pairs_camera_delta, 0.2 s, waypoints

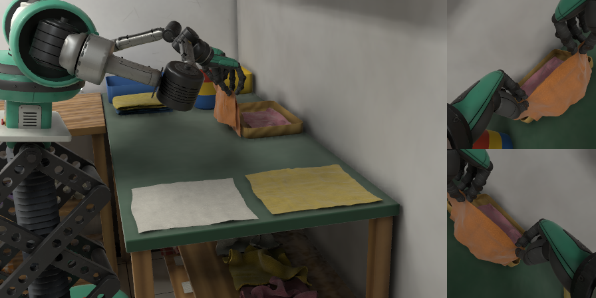R 24 -177 1800, 25 89 38, 86 -38 33, 3, tips 15 39 123, 22 50 126, 4 62 125, -12 51 122, -28 52 109. L -12 -227 1956, 28 91 31, -96 27 9, 0, tips 15 -34 123, 21 -48 125, 4 -51 124, -12 -47 122, -28 -49 109. Base. Camera 533, -4 -95 -31

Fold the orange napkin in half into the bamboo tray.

R: position x=+14 y=+4 z=+5 rotation rx=+0.4 ry=+0.3 rz=-1.0 grip=-3 thumb thumb_x=+1 thumb_y=+7 thumb_z=-2 index index_x=-1 index_y=-7 index_z=-2 middle middle_x=+0 middle_y=+1 middle_z=+0 ring ring_x=+0 ring_y=+0 ring_z=+0 little little_x=+0 little_y=+1 little_z=+0 | L: position x=+15 y=+5 z=+6 rotation rx=+0.4 ry=+0.2 rz=-0.9 grip=-1 thumb thumb_x=+1 thumb_y=-6 thumb_z=-2 index index_x=-1 index_y=+6 index_z=-2 middle middle_x=+0 middle_y=+0 middle_z=+0 ring ring_x=+0 ring_y=-1 ring_z=+0 little little_x=+0 little_y=-1 little_z=+0
